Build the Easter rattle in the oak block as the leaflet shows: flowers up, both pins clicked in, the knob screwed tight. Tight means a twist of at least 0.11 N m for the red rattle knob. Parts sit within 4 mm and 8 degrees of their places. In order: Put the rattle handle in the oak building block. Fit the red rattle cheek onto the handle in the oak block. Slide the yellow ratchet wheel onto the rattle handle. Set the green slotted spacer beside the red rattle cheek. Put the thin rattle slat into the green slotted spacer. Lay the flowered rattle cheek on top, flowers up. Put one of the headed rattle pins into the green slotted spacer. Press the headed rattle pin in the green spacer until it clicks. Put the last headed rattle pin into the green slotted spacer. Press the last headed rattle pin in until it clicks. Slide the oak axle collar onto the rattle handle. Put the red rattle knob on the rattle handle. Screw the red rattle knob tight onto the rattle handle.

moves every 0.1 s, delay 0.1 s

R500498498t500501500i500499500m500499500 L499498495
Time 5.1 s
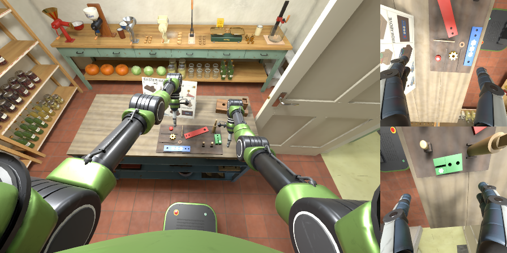C557 R565717374500600500505500600126t500425646i512574647m488574647e562631310 L480690396500600500495500400126t500575645i512426647m488426647e465601335

R500499499501498501500t500509500i500491500m500491500
R502500500503495502500t500512500i500488500m500488500
R507502500509485505500t500511500i500489500m500489500
R514503500516472508500t500510499i500490499m500490499
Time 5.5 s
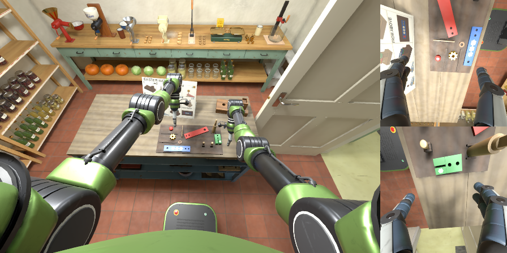C557 R566717375498600502502498600111t500435646i512564647m488564647e562631310 L480690396500600500495500400126t500575645i512426647m488426647e465601335

R522500493521459510500t500511500i500489500m500489500
R528494484523449509500t500511500i500489500m500489500 L499497495
R532486470521442504500t500512500i500488500m500488500
R535479455517439499500t500511500i500489500m500489500
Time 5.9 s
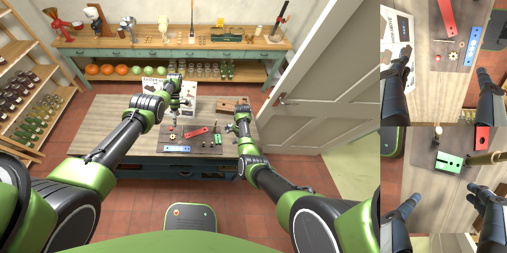C557 R572717373482596520460474588086t500447646i512551647m488551647e564642295 L480690396500600500495500400126t500575645i512426647m488426647e465601335

R537472442511439492500t500511500i500489500m500489500
R538467433506442487500t500511500i500488500m500488500
R539463428501447483500t500512500i500488500m500488500
R538460426497453481500t500512500i500488500m500488500
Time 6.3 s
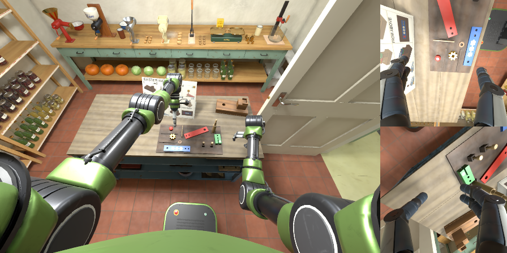C557 R584708356476595518413471539059t500461646i512538647m488538647e564654271 L480690396500600500495500400126t500575645i512426647m488426647e465600335

R536460428494460480500t500512500i500488500m500488500
R533460432492466480500t500505499i500496499m500496499
R527467445493474483500t500513496i500489497m500489497
R518476462494483488500t500504499i500497499m500497499
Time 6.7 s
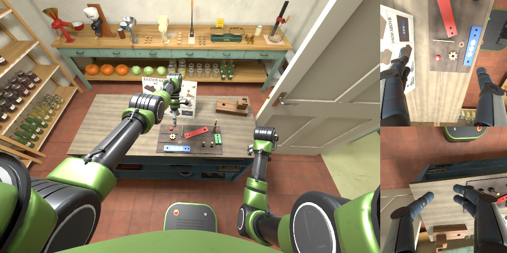C557 R597695333492600505400492497037t500473645i512527646m488527646e560657251 L480690397500600500495500400126t500575645i512426647m488426647e465600336

R510486478496491493500t500511497i500492498m500492498
Rt500497502i500503502m500503502
Ri500502502m500502502
Rt500494502
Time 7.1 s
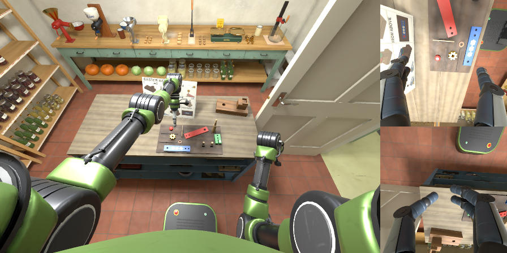C557 R601690326500600500401500485026t500479644i512522646m488522646e558657243 L480690397500600500495500400126t500575645i512426647m488426647e465600336

Ri500501500m500501500
hold
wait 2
R499499499
R498499498
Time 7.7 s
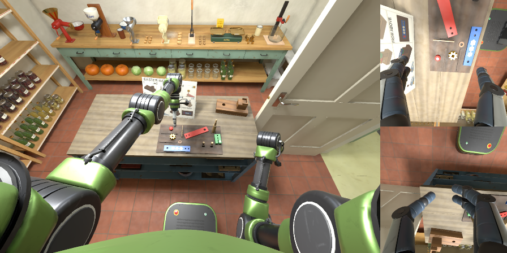C557 R601690325500600500401500485032t500475645i512524646m488524646e558657243 L480690397500600500495500400126t500575645i512426647m488426647e465600336

hold
hold
hold
B500500501
B501497506
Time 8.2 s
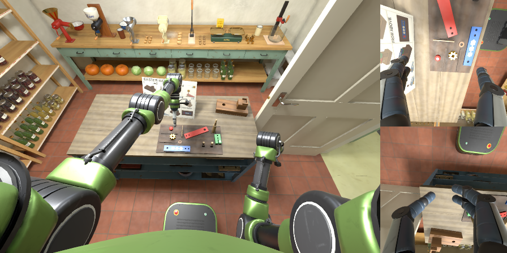C557 R601690325500600500401500485032t500475645i512524646m488524646e558657243 L480690397500600500495500400126t500575645i512426647m488426647e465600335

B502491516
B504485528
B506479539
B508474548
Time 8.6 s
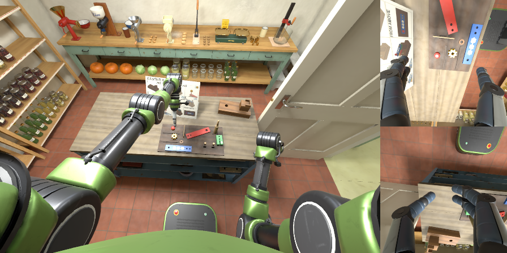C557 R601690325500600500401500485032t500475645i512524646m488524646e559657243 L480690397500600500495500400126t500575645i512426647m488426647e466600336

B509469557
B510466565
B512463571
B513461576
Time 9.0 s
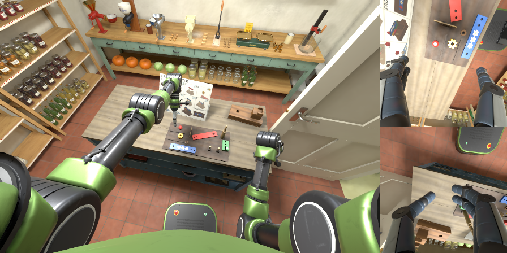C557 R601690325500600500401500485032t500475645i512524646m488524646e558657243 L480690397500600500495500400126t500575645i512426647m488426647e465600336

B514459579
R500500500 B514458581
B514457581
B513458579
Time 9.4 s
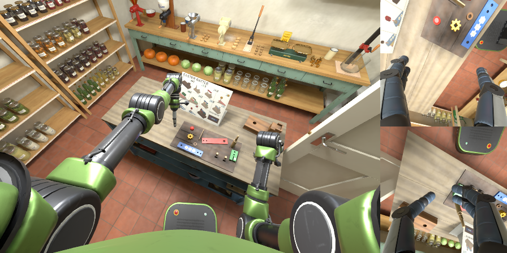C557 R601690325500600500401500485032t500475645i512524646m488524646e558658243 L480689397500600500495500400126t500575645i512426647m488426647e465600336

B513460576
B512463571
B511466565
B509470557
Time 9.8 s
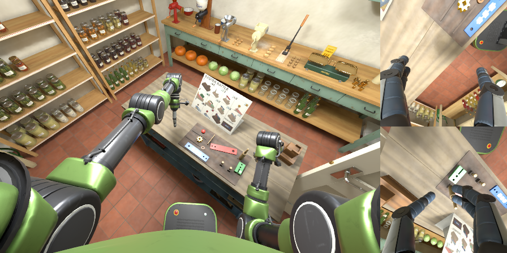C557 R600690325500600500401500485032t500475645i512524646m488524646e557658243 L479689397500600500495500400126t500575645i512426647m488426647e464600336

B507475548
B506480538
B504485528
B502491517
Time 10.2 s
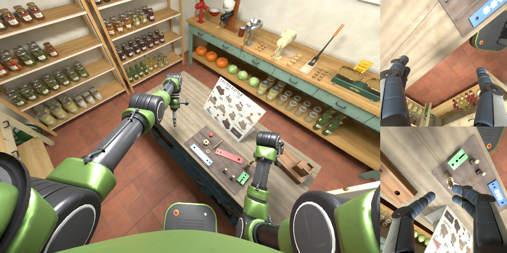C557 R600690325500600500401500485032t500475645i512524646m488524646e557657243 L479690396500600500495500400126t500575645i512426647m488426647e464600335

hold
hold
R498499499 B500500500
R498500500
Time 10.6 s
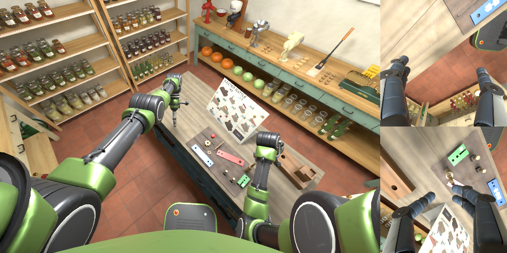C557 R600690325500600500401500485032t500475645i512524646m488524646e557657243 L480690397500600500495500400126t500575645i512426647m488426647e465601335

R499503501
R499506501
R499507500
R498506499
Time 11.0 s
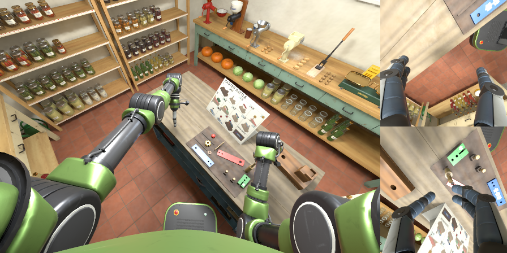C557 R600691326500600500401500485032t500475645i512524646m488524646e558657243 L480690397500600500495500400126t500575645i512426647m488426647e465600335

hold
hold
hold
hold
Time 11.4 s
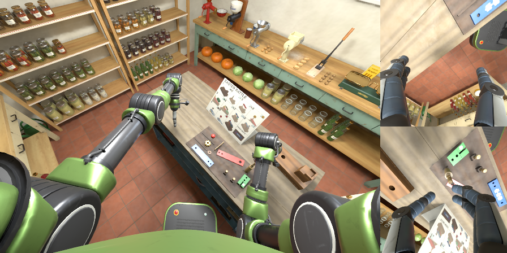C557 R600693326500600500401500485032t500475645i512524646m488524646e558657242 L480690397500600500495500400126t500575645i512426647m488426647e465600335

hold
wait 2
R499502498
R497507496
R494517493
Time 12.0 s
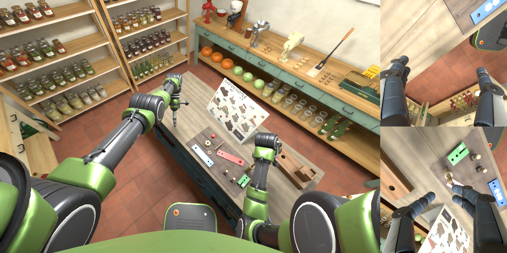C557 R600693326500600500401500485032t500475645i512524646m488524646e558657242 L480690397500600500495500400126t500575645i512426647m488426647e465600335

R492526491
R491532490
R492534491
R494532494
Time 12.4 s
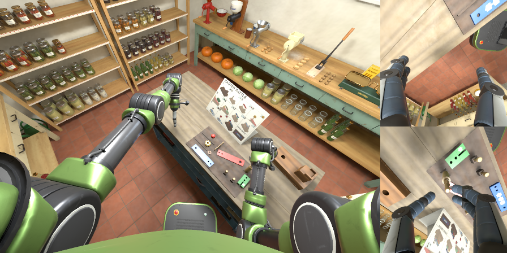C557 R598702323500600500401500485032t500475645i512524646m488524646e557657238 L480690397500600500495500400126t500575645i512426647m488426647e465600335

R497531496
R498530498
R499529499
R500528499
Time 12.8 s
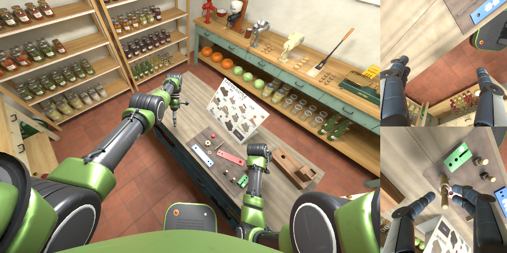C557 R597712322500600500401500486032t500475645i512524646m488524646e556657236 L480690397500600500495500400126t500575645i512426647m488426647e465600336

R500526499
R500521499
R500514499
hold
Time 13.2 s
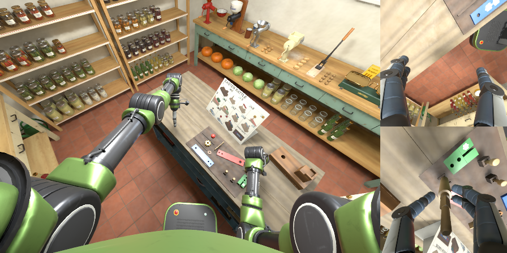C557 R597721322500600500401500486032t500475645i512524646m488524646e556657236 L480690397500600500495500400126t500575645i512426647m488426647e465600336

R499503499
hold
hold
hold
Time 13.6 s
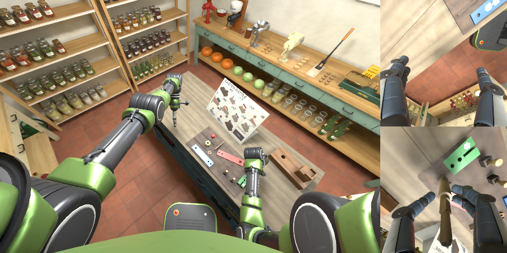C557 R597722322500600500401500485032t500475645i512524646m488524646e556657236 L480690397500600500495500400126t500575645i512426647m488426647e465600336

Rt500504500i500496500m500496500
R500499499t500505500i500495500m500495500
hold
Rt500505500i500495500m500495500
Rt500505500i500495500m500495500
